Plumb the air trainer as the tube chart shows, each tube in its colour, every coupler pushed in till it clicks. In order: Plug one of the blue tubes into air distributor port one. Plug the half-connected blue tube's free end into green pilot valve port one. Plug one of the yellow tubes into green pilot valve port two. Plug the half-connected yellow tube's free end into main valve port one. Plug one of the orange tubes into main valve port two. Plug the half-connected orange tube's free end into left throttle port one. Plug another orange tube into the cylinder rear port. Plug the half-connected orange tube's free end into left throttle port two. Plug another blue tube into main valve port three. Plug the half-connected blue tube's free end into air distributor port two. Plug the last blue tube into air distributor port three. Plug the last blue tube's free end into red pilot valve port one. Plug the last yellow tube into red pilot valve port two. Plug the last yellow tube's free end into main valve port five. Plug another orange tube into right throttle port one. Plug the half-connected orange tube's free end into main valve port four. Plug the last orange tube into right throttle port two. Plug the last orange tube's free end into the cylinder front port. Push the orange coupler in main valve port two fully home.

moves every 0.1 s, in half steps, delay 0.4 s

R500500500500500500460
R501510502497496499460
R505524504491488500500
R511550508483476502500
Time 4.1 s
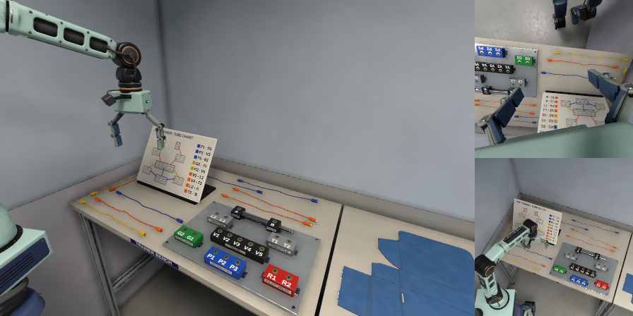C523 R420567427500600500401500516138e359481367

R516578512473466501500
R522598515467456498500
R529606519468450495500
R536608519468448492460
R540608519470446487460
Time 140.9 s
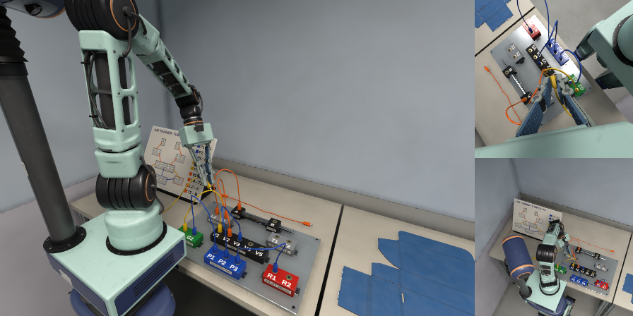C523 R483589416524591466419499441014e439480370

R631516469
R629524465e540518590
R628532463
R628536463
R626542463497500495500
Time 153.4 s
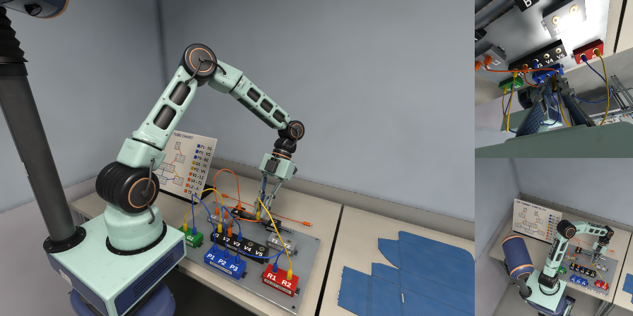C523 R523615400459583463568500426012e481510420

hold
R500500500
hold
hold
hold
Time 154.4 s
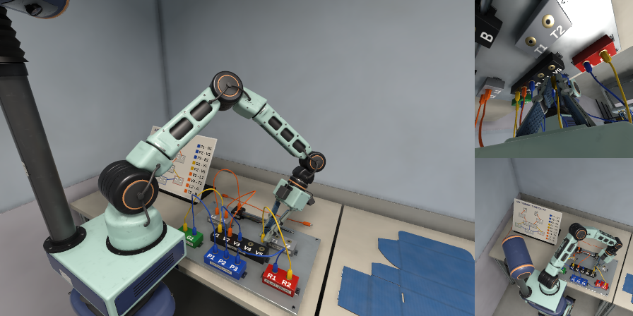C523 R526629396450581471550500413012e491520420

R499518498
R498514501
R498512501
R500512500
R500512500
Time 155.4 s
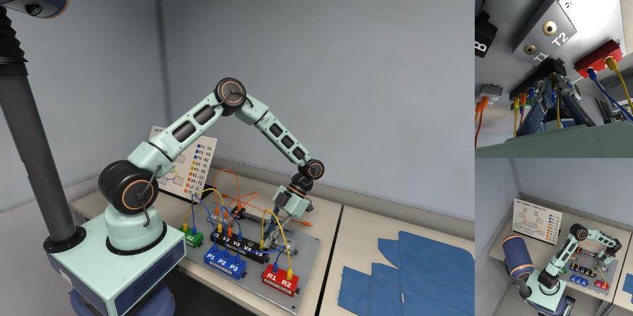C523 R526635396449580469550499413012e493525422

hold
R500508500
R500500500
hold
hold
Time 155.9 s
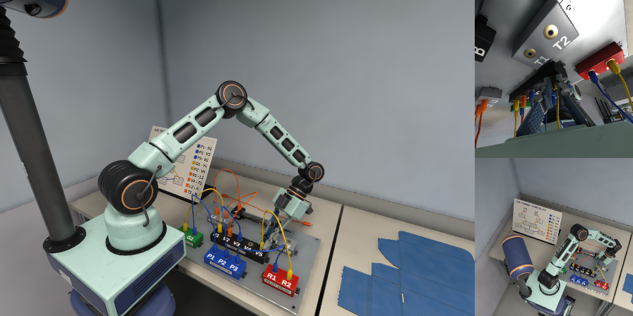C523 R526637396448580469550499413012e494526422

R502500499
R502500499500500500516
hold
hold
hold
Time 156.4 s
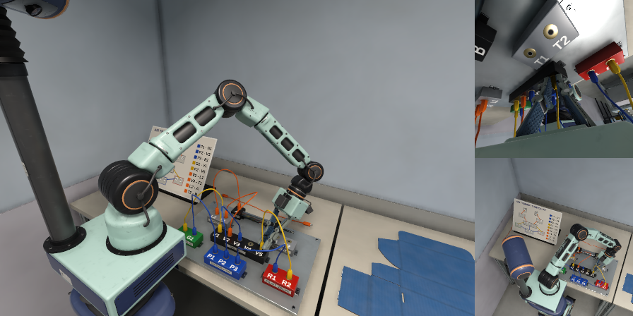C523 R526637396449580469550499413012e494525422

R501498502
R507484505
R517466511
R530450518503500496500
R539446522506502490500
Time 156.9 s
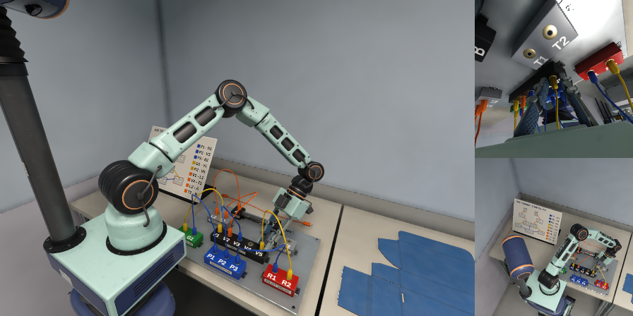C523 R526637396449580469550499413028e494525422

R545472519517504472500
R550506516525508454500
R551522518529512445500
R556526524530514442518
R559520529527520442500
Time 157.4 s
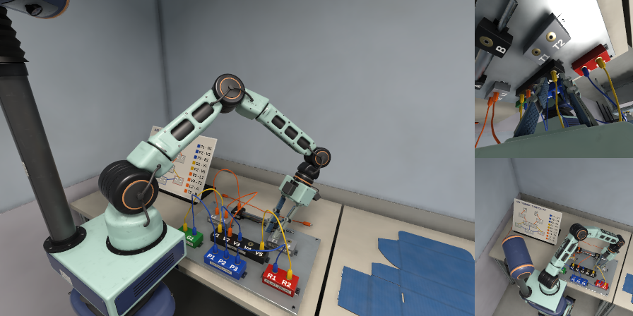C523 R535627400458587475549499413028e490518419

R561512535524526441500
R562506541520528441500
R564504545515530441500
R561502544513532445500
R555498542509530450500
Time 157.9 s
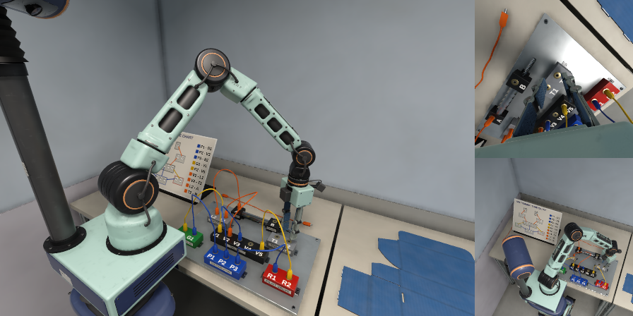C523 R550632407507600502533500406046e480504411

R555494550504532450500
R552492561502532451500
R535492576500526463500e494538567
R519494581499520478500e471540584
R505510571500514488500e479540569
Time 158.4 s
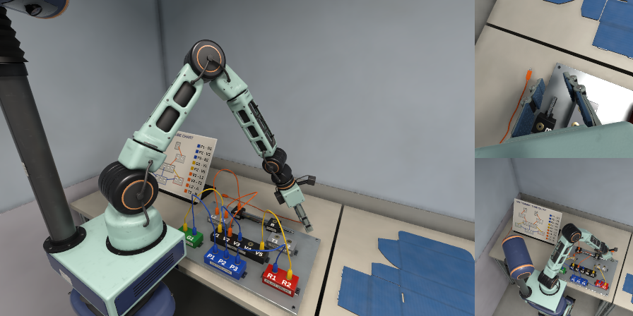C523 R567632419556583502504499400046e479501409

R499530551501508497500e496538546
R499538530
R499536514
R500522504
R500508500502500499500
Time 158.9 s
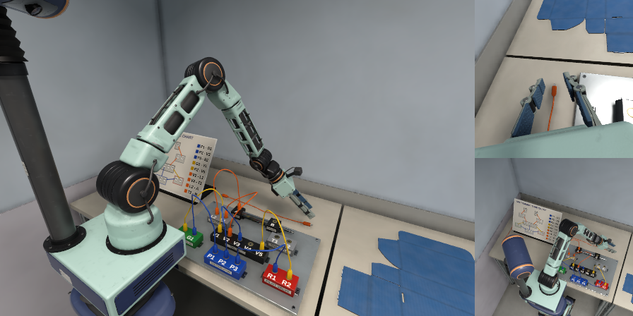C523 R572634437570571490486500401046e477512425

hold
hold
R500506500500502500482
R500512500499504498500
R500520500499504498500
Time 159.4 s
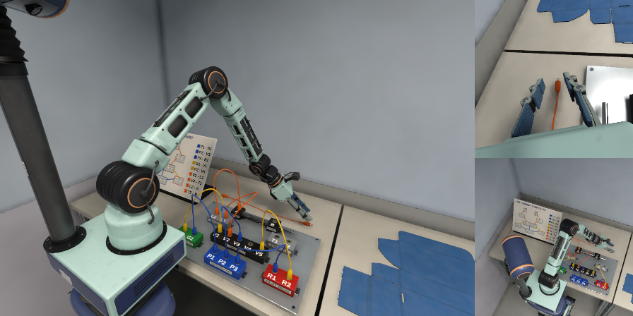C523 R572639439570571490486500401046e478516428

R500528500500504500500
R500532500500504500500
R500530500
R498524501
R500514500500500500478
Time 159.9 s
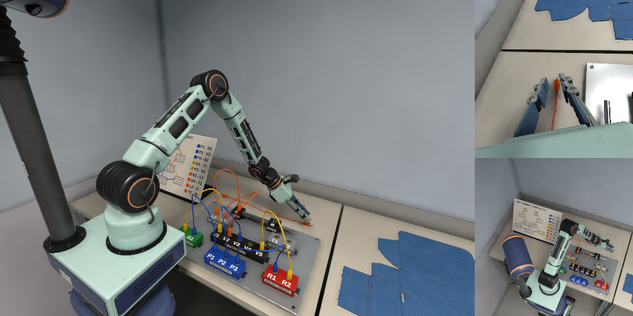C523 R572643439570570488483500401028e480519430

hold
R500504500
hold
hold
hold
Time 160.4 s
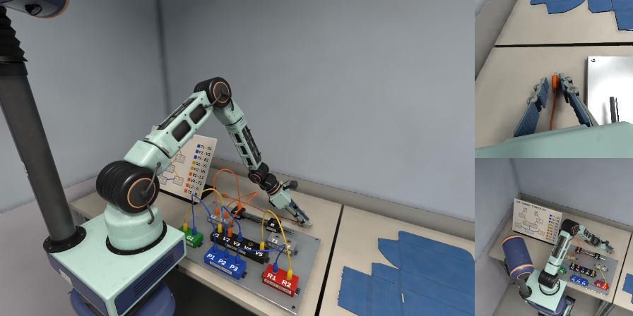C523 R572648439570570487482500402022e481523432

R500500500
R500484500
R501464502501498502500
R509454500499494503500
R525456500500488504500
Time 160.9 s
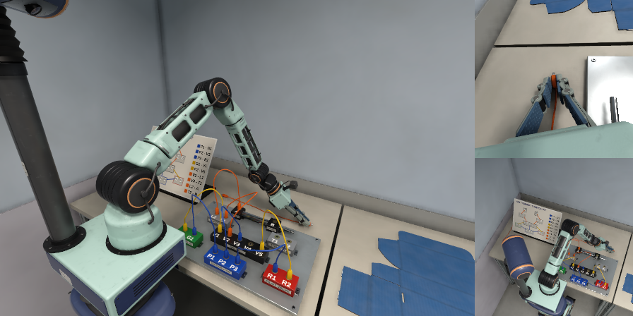C523 R572648438570570487482500402014e481523432

R559478504501470513500
R588498506500452521500
R599510502498444522500
R589510504497446520500e575532449
R567506509495446521500e566536459
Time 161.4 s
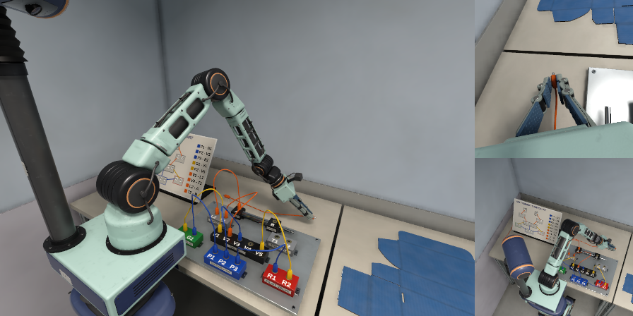C523 R578639439567574495494499400014e482516425

R545502507492446523500
R515492510490444524500
R483484511486444524500
R449470512479444523500
R423464513474444523500
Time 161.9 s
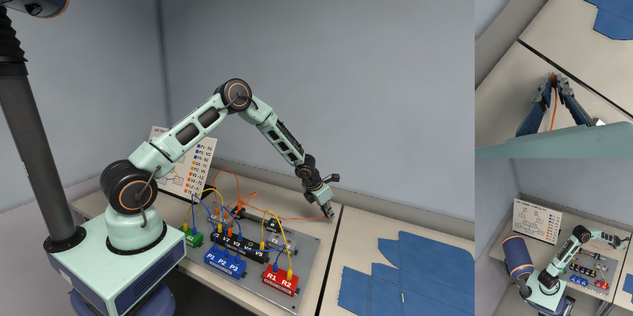C523 R598641441545587521543499410014e499525416

R404458512471446523500
R390456508469448522500
R389460497465452519500
R394462486460452518500
R406468470453454514500
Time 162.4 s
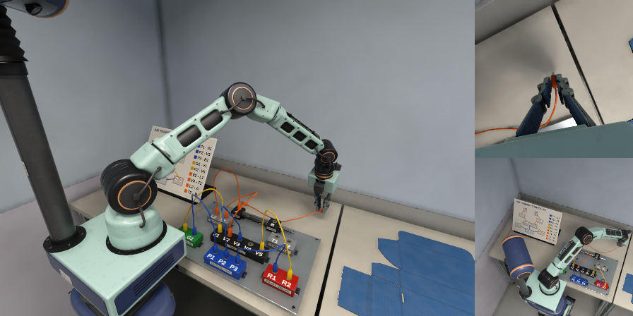C523 R583633444513598518583499445014e498524416

R414476456449456512500
R421482441447460507500
R430486427445462503500
R439494419444464499500
R446504418445466496500
